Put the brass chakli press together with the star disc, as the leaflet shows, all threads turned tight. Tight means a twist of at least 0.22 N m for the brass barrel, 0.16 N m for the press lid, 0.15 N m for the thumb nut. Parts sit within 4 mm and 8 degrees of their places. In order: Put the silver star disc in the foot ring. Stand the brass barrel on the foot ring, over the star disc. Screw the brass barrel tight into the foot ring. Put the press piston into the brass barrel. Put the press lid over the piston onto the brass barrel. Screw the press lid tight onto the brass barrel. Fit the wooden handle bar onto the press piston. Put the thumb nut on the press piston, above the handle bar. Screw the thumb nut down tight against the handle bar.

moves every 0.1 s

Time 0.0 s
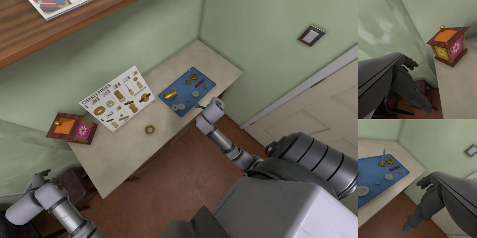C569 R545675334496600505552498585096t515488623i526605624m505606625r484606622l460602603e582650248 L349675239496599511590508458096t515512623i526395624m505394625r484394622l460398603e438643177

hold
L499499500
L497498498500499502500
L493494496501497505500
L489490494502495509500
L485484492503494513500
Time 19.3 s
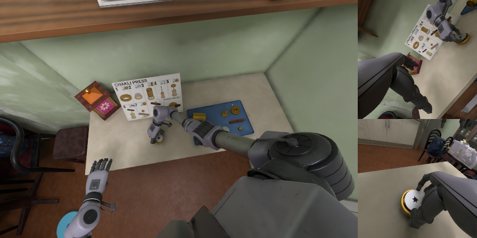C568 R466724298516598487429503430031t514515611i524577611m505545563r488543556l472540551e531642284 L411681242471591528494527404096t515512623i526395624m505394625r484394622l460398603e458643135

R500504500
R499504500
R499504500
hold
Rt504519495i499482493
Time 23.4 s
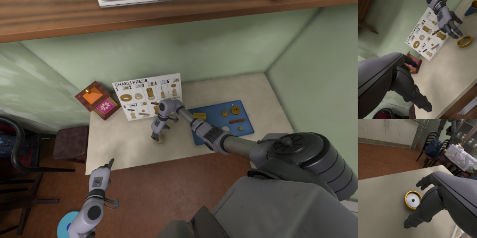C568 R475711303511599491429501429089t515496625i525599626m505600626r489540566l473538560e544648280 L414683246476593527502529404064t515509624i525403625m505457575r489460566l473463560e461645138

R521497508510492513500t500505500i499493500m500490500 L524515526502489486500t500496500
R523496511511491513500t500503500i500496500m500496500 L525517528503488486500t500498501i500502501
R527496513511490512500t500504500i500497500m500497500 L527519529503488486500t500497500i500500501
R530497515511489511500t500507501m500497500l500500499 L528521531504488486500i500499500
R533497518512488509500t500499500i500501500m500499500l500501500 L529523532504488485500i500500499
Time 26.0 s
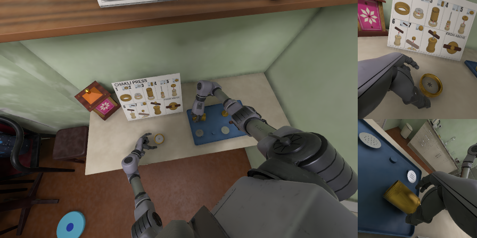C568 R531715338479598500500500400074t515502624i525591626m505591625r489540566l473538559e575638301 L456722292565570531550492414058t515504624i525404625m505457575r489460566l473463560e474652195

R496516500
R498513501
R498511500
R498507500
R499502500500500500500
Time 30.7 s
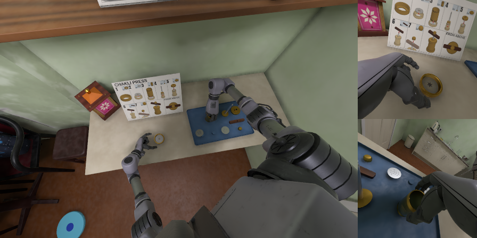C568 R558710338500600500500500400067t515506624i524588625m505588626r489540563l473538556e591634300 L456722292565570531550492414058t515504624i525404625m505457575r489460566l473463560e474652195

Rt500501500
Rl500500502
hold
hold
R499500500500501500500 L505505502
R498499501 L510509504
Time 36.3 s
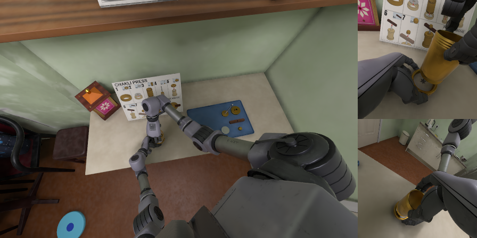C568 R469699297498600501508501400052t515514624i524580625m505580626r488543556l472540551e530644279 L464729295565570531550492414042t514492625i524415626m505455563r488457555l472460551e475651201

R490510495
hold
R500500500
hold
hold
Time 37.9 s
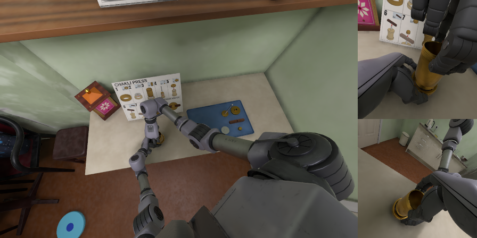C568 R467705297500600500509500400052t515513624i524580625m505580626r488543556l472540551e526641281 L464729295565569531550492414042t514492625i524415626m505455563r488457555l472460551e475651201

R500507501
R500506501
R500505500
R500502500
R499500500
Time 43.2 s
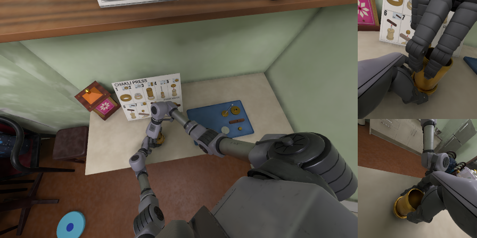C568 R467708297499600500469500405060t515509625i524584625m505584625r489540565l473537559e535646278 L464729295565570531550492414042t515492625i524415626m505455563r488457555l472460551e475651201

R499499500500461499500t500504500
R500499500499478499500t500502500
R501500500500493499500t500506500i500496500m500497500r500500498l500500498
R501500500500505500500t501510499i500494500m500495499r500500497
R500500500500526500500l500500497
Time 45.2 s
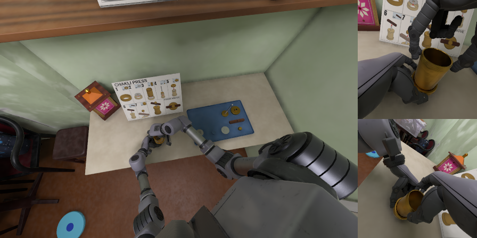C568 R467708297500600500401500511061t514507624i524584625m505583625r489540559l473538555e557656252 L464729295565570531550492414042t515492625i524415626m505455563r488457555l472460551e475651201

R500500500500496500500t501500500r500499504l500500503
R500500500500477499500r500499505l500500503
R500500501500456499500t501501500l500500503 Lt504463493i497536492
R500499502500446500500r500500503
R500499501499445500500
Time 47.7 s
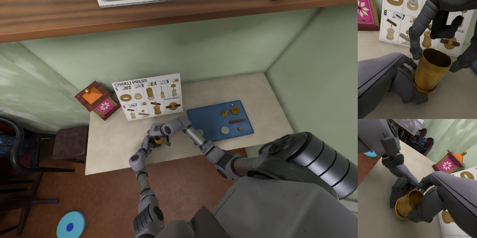C568 R467708297500600500401500514056t514510624i524581625m505581625r488541559l473538554e557656251 L464729295565569531550492414042t514492624i524415626m505455563r488457555l472460551e475651201

R500500500500473500500t500499500i500502500m500502500
R500500501500455500500t500497500i500503500m500503500
R500500501500447500500i500504500m500503500
R500500501500445500500m500503500r500500501
R499500500499444500500i500501500r500500504l500500503
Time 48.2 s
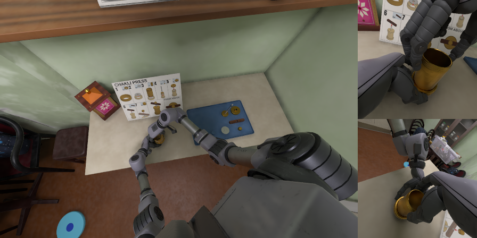C568 R467709297500600501420501441063t514507624i524586625m505585625r489540559l473538554e548653268 L464729295565570531550492414042t514492624i524415626m505455563r488457555l472460551e475651201

R499499501499444500500t501502500i500497500m500498500r500500507l500500506
R500499500499445500500t501505500i499494500m500495500l500500505 Lt506463493
R500499500500447499500r500500504
R500499500500462499500t500501500i500499500m500499500
R500499500499478499500t500504500i500498500m500499500r500500499l500500499
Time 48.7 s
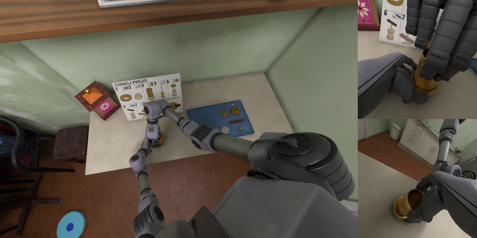C568 R467708297499600500500500400056t515511624i524582625m505581625r489540566l473538559e528642281 L464729295565570531550492414042t515492625i524415626m505455563r488457555l472460551e475651201

R501500500499493499500t500509500i500495500m500497500r500500497l500500497
R500499500500506500500t501511499i500494500m500495499
R500500500501526500500r500500497
R500501500501545500500t501511499i499492500m500494499r500500497l500500498
R501500500500554500500l500500498
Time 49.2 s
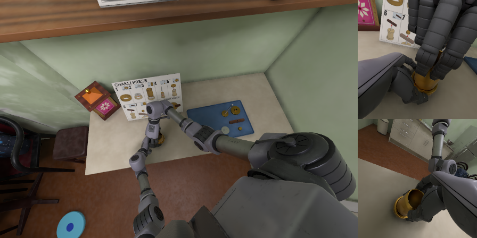C568 R467708297500600501470501405053t515513624i524581625m505581625r489540562l473538556e534646278 L464729295565569531550492414042t515492625i524415626m505455563r488457555l472460551e475651201

R500500499500555501500t500509499i499493499r500500497l500500498
R500500499500554501500t501508499i500495499m500496499r500501497l500501498
R500500499500555500500t501507500m500498500l500501498
R500500499500556500500t502506500i500498500m500499500
R499500499501553501500t501505500m500499500r500501500
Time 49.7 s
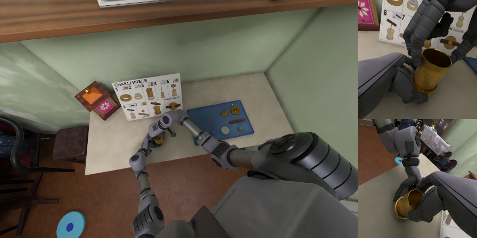C568 R467708297501600499403501477054t514511624i524580625m505580625r488541558l473539553e554655260 L464729295565569531550492414042t515492625i524415626m505455563r488457555l472460551e475651201

R499500499501538501500t500502500i500499500m500499500r500500501
R499500499501521500500t500500499i500501500m500500499l500500501
R499500500501506500500t501500500m500501500r500499500
R500500500501494500500t501500500i500501500
R500501500500474500500t501500500i500502500m500502500
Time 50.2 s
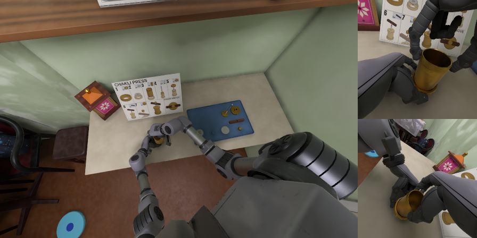C568 R467708297500600500400500510057t514510624i524581625m505581625r488541559l473539554e557656252 L464729295565569531550492414042t515492625i524415626m505455563r488457555l472460551e475651201

R500501500500455500500t500497500i500503500m500503500
R500499502500446500500i500504500m500504500
R499499502500445500500r500500501
R499499501499445500500r500500504l500499503
R500499500499444499500t501503500i500498500m500498500r500500508l500499506
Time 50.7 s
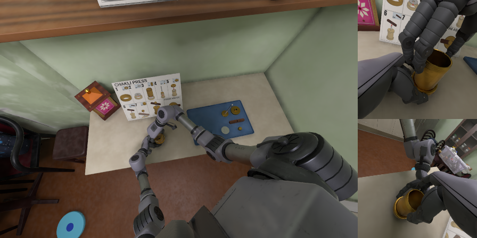C568 R467709297500600501433500426064t514507624i524585625m505585625r489540560l473539554e544651272 L464729295565570531550492414042t515492625i524415626m505455563r488457555l472460551e475651201

R500499501500443499500t501506500i500495500m500495500
R499499500500446500500r500500504
R499499500499461500500i500498500m500499500
R500499500499478499500t500506500i500497500m500498500r500500498l500500498
R501500500500493499500t501511499i500495500m500496499r500500497
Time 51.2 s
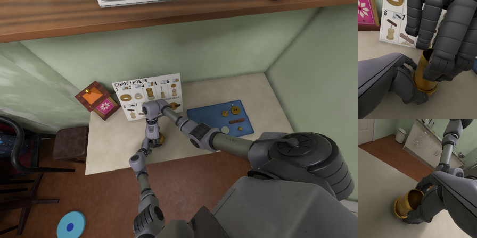C568 R467708297499600500505500400056t515512624i524582625m505582625r489540566l473538559e526641282 L464729295565570531550492414042t515492625i524415626m505455563r488457555l472460551e475651201

R500500500500502499500l500500497
Rt500511499i499492500m500493499r500500497l500500498
Rr500500497l500500498
Rt501510499i499493499m500494499l500500498
Rt501509499i500495499m500496499r500500497l500500498
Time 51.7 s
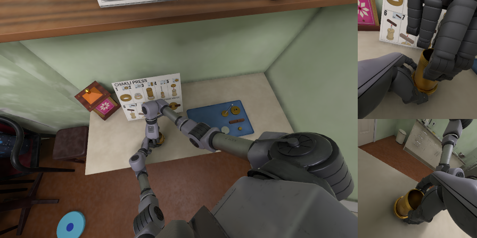C568 R467708297500600500504500400053t514513624i524581626m505580625r489540561l473538556e526641282 L464729295565570531550492414042t515492625i524415626m505455563r488457555l472460551e475651201

R500500500500504500500t501507500m500497500l500500498
R500500500500523500500t501506500i500496500r500501497l500501498
R500500500501544500500t501505500
R502501500501554500500i500497500r500501500
R501501499500555501500t501506500i500496500
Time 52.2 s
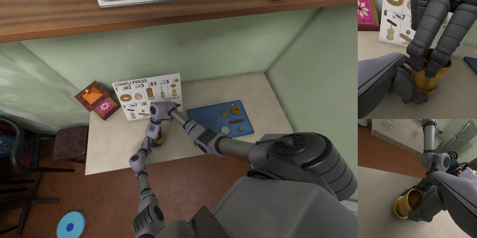C568 R467708297501600501452501413054t514512624i524581625m505580625r488541558l473539553e538648276 L464729295565569531550492414042t515492625i524415626m505455563r488457555l472460551e475651201

R501501499500555501500t501507500
R501501499500556501500
R500501499500556501500t502509499r500500499
R500501498500552500500t502507500i500498500m500498500
R500500498500539500500t501502500i500499500m500499500r500501500
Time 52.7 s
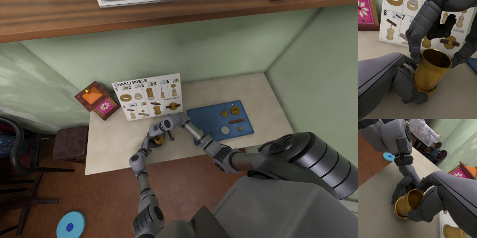C568 R467709297501600499400501496054t514511624i524581625m505580626r488542558l473539553e556655256 L464729295565569531550492414042t515492625i524415626m505455563r488457555l472460551e475651201

R499500499501521501500t500499500i500501500m500501500r500500501
R499501500501507500500
R499500500500494500500t500499500i500502500m500501500
R500500500500473500500m500502500
R500500501501455500500t500497500i500504500m500503500
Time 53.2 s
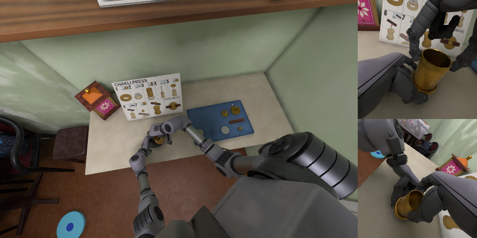C568 R467709297500600500400500497058t514509624i524582625m505582626r488542559l473539553e556655255 L464729295565570531550492414042t515492625i524415626m505455563r488457555l472460551e475651201

R500500501500446500500m500503500
R499500501499445500500t501498500m500504500r500499502l500499502
R499499501499445500500t501500500r500499504l500499504
R500499501500444500500t501502500i500498500m500497500r500499507l500499506
R500499500500445500500t501505500i500495500m500495500
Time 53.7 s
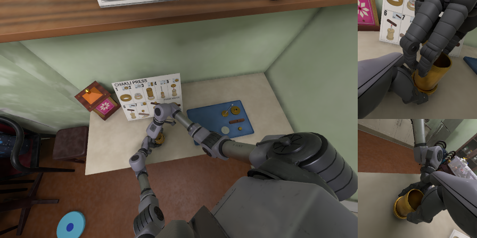C568 R467709297500600501450501413063t514507624i524585625m505585626r489540563l473538557e539649275 L464729295565570531550492414042t515492625i524415626m505455563r488457555l472460551e475651201

R499499500499447499500
R499499500499460499500t500505500
R500499500500478499500t500503500m500498499
R502500500500493499500t500507500i500496500m500496499r500500497l500500498
R500500500500506500500t501510499i500494500m500494499
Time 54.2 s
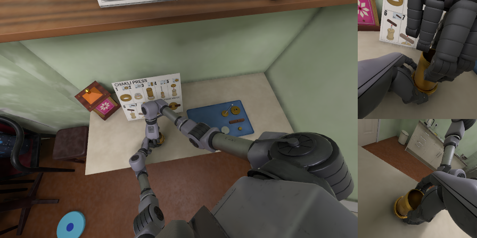C568 R467709297500600500507500400055t515512625i524582626m505581625r489540566l473538559e526641282 L464729295565570531550492414042t515492625i524415626m505455563r488457555l472460551e475651201

R500500500500527500500r500500497l500500497
R500500500500545500500t501511499i499493499m500493499r500500497
R501501500500553500500r500500497l500500498
R501501500500556500500t501509499i500495499m500495499l500500498
R501500499500556500500t501507500i500496500m500496500r500500497l500500498
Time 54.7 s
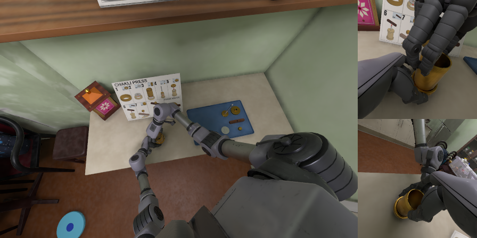C568 R467709297501600500434501425053t515512624i524581625m505580625r489540561l473538555e543650272 L464729295565569531550492414042t515492625i524415626m505455563r488457555l472460551e475651201

R500500499500555501500t501505500i500497500m500497500l500501498
R500500499501556501500t501505500i500498500m500498500r500501498
R500500499501554501500t501504500i500499500r500501500
R500500499500539501500t500502500m500499500r500500501l500500501
R500500499500522500500t501500500i500501500m500501500l500499501
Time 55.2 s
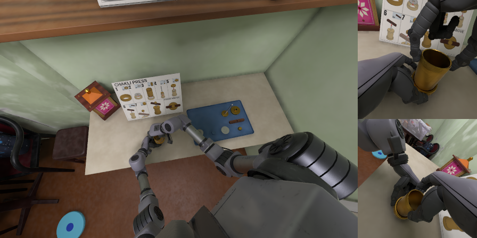C568 R467709297500600500400500507055t514511625i524581625m505580626r488541559l473539554e557655253 L464729295565569531550492414042t515492625i524415626m505455563r488457555l472460551e475651201

R499500500501507500500t501500500
R499500499501494500500t501499500i500501500m500501500
R500501500500474500500i500502500m500501500
R500501501500455500500t500497500i500504500m500503500
R500499502500445500500t500496500m500503500 Lt504463493i497536491
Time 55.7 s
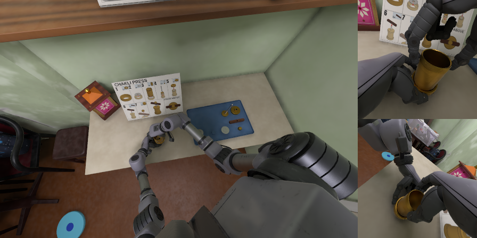C568 R467709297500600500402500479059t515509625i524583625m505582626r488541559l473538554e555655259 L464729295565570531550492414042t515492625i524415626m505455563r488457555l472460551e475651201

R499499501500443500500t500497500m500504500r500500501
R499499501499444500500t501500500r500499503l500500503
R500499501499445500500t501502500i500498500m500497500r500499507l500500505
R500499501499444499500t500505500i500495500m500495500 Li497536492
R499499499500447499500 Lt505464493i497535492
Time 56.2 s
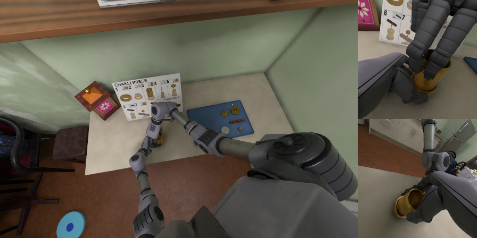C568 R467709297500600500469500405060t515508625i524583625m505582626r489540565l473538559e535646278 L464729295565570531550492414042t515492625i524415626m505455563r488457555l472460551e475651201

R499499499499460500500t500504500
R500499500499478499500t500501500i500499500
R501500501500493499500t501505500i500497500m500497499r500500498l500500499
R500500500500505500500t501509499i500495499m500495498r500500497l500500497
R501500500500523500500t501510499i500494499m500494498
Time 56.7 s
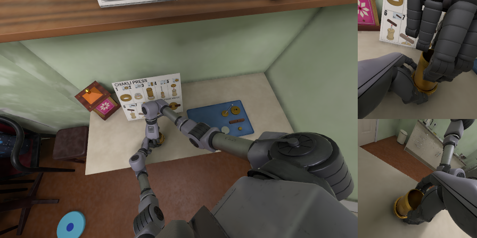C568 R467709297500600500503500400054t515512625i524582625m505580625r489540565l473538558e526641282 L464729295565570531550492414042t515492624i524415626m505455563r488457555l472460551e475651201

R501500500501540500500t501511499i499493500m500493499r500500497
R501500500500547500500r500500497l500500498 Lt504465494i497534492
R501500500500547500500t501509499l500500498
R501500500500536500500t501508499i500495499m500495499r500500497l500500498
R501500499500524501500t501506500i500496500m500496500l500501498
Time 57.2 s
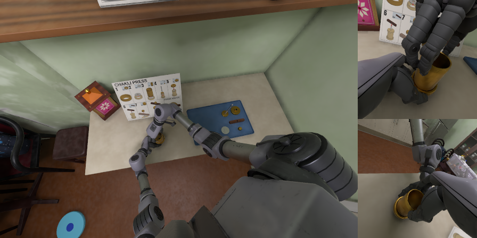C568 R467709297500600500434500425054t514512624i524581626m505579625r489540561l473538555e543650272 L464729295565569531550492414042t514492624i524415626m505455563r488457555l472460551e475651201

R500500500500512501500t502505500i500497500m500497500r500501498
Rt502504500i500498500m500498500r500502499
Rt502504500r500501501l500500501
hold
Rt501505500
Rt501506500i500497500m500497499
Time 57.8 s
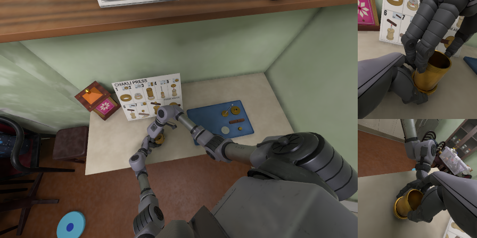C568 R467709297499600500427500432055t515511624i524581625m505580626r488541560l473538554e546652270 L464729295565570531550492414042t514492624i524415626m505455563r488457555l472460551e475651201

R501500499500504499500
R501500499500512499500r500500499
R501500499500522500500t502507500i500496500l500500499
R501500499500533500500m500496499r500501499l500501499
R501501499500539500500r500501499
